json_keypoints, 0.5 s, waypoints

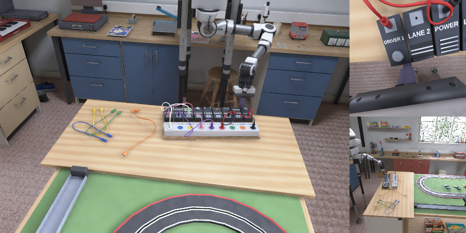R 551 248 35, 14 3 -99, 18 -98 0, 0. Base. Camera 1890 69 890, -80 -12 -58, -16 99 2
{"arm": {"points": [534.8, 244.9, 154.2, 549.5, 258.1, 35.5, 553.1, 238.4, 35.4]}, "base": [0.0, 0.0, 0.000]}

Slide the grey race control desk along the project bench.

{"arm": {"points": [581.2, 265.9, 155.3, 600.7, 278.6, 37.2, 602.5, 258.7, 37.0]}, "base": [0.1, 0.0, 0.000]}
